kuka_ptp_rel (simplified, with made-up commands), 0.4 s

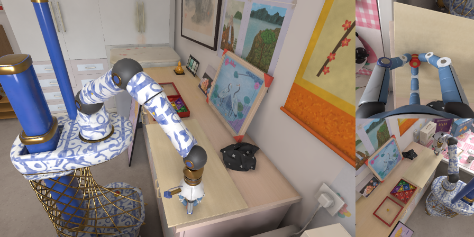R joints 53 48 4 86 -3 45 -118, 402 -411 29, 1 0 -100, 34 94 0, 20, tips 0 -17 146, 15 9 146, -17 10 146. Torso joints 524. Base. Camera 223 -821 723, 22 79 -56, 97 -25 4

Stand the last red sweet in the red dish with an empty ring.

PTP_REL {A1 0.12, A2 -1.95, A3 0.18, A4 -0.03, A5 0.04, A6 1.97, A7 -0.02}
GRIP(5.3)
